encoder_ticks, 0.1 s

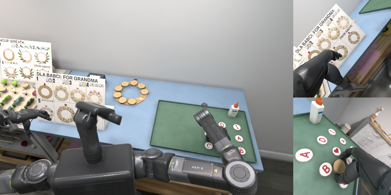R joints 71 127 -55 129 75 -94 112, 240 -585 23, 0 0 -100, -24 -97 0, 64, tips 15 7 124, 24 86 125, 7 87 125, -10 41 66, -22 39 59. L joints 105 96 -42 130 120 -84 6, 339 308 146, 3 -3 -100, -79 61 -4, 96, tips 15 12 123, 21 -106 124, 4 -106 125, -13 -107 122, -28 -104 102. Torso joints 107. Base. Camera -246 -168 880, 70 -7 -71, -11 -99 -1
2851,3494,1419,3510,2898,979,3322,64,15,7,124,24,86,125,7,87,125,-10,41,66,-22,39,59,3245,3139,1573,3525,3410,1087,2119,96,15,12,123,21,-106,124,4,-106,125,-13,-107,122,-28,-104,102,107,0,0,2048

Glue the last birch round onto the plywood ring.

2850,3494,1412,3512,2894,983,3326,57,15,12,124,24,81,125,7,82,125,-10,41,65,-21,39,60,3245,3139,1573,3526,3410,1087,2119,96,15,12,123,21,-106,124,4,-106,125,-13,-107,122,-28,-104,102,107,0,0,2048
